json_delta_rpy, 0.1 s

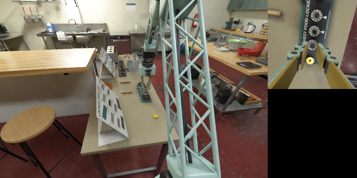R 694 -341 89, 0 0 -100, -39 -92 0, 27. Base. Head -31 36. Camera 55 165 680, 69 -41 -59, -51 -86 0

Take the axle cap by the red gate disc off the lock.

{"arm": {"position": {"x": 0.7, "y": -0.4, "z": -4.0}}}
